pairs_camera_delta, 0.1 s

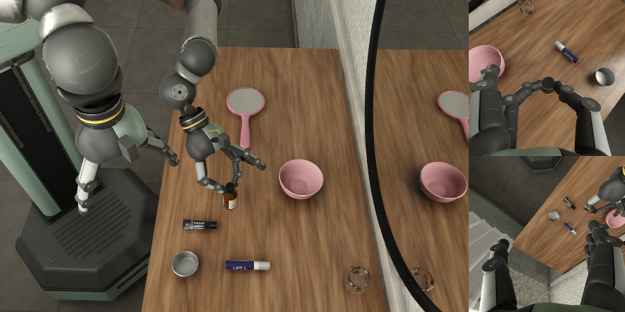R -168 32 629, -1 59 81, 73 -55 41, 126, tips 0 -75 145, 23 74 147, 0 74 147, -23 74 147. L -13 62 904, 44 84 31, -77 54 -35, 14, tips 0 19 144, 23 -81 144, 0 -13 146, -23 -88 141. Camera 1639, 0 -59 -81

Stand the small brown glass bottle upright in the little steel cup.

R: position x=+0 y=+0 z=+0 rotation rx=+0.0 ry=+0.0 rz=-0.1 | L: position x=-32 y=+37 z=-29 rotation rx=+0.0 ry=+3.9 rz=+5.5 grip=-14 thumb thumb_x=+0 thumb_y=-10 thumb_z=-3 index index_x=+0 index_y=+0 index_z=+0 middle middle_x=+0 middle_y=+14 middle_z=-6 ring ring_x=+0 ring_y=-2 ring_z=-1
